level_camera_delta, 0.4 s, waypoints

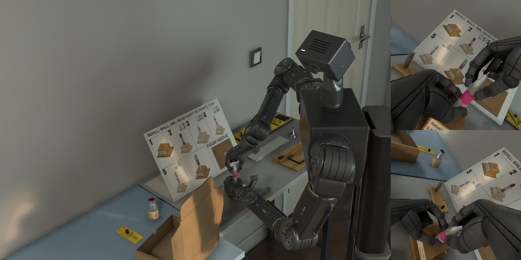R 89 1135 1692, 1 100 -2, -99 2 17, 11, tips 15 27 104, 20 52 105, 5 50 105, -8 34 53, -17 33 48. L 85 1177 1685, 19 23 96, 98 0 -19, 12, tips 13 -25 105, 20 -50 106, 6 -50 105, -8 -35 48, -18 -35 43. Base. Camera 1245, -3 49 87, 100 6 0

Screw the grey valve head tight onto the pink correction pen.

R500500502500407504489t500523491i498488496m499489495r500500497l500501497 L500500501500500500488t501478492i499510496m499511495r500499499l500499499 B500500500
